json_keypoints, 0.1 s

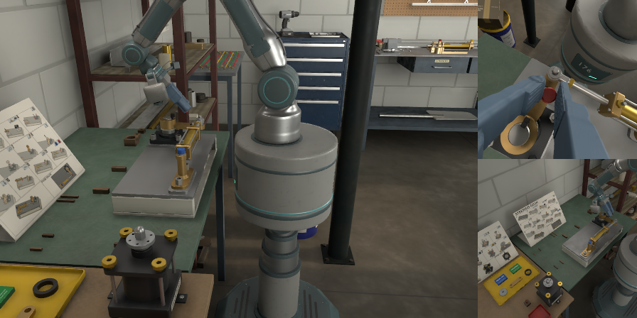R 356 -75 1028, -59 -17 -79, -27 96 -1, 19. Base. Camera 15 1254 1441, 10 -91 -41, -99 -11 0
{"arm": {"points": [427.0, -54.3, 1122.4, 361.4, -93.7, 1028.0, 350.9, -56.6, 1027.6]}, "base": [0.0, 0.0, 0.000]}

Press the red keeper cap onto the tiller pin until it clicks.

{"arm": {"points": [415.9, -52.2, 1118.6, 349.9, -87.3, 1024.1, 343.2, -68.2, 1023.9]}, "base": [0.1, 0.0, 0.000]}
